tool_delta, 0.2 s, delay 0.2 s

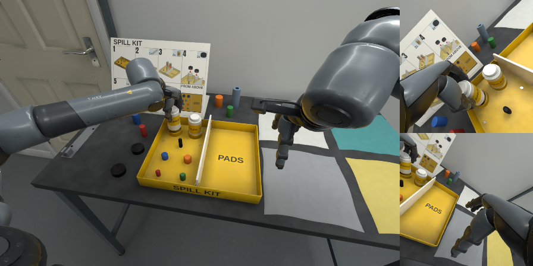R 180 308 295, 0 100 0, 30 0 96, 96, tips 17 -13 122, 29 106 123, 6 107 125, -18 107 121. L -95 424 552, 0 100 0, -34 0 -94, 41, tips 17 -16 124, 26 -73 124, 6 -74 124, -14 -67 121. Base. Head 17 43. Camera 522, 0 69 73, 100 0 0

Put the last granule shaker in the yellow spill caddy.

R500500500 L501499502500500500485t501487498i500506499m500506498r500500500 B500500500
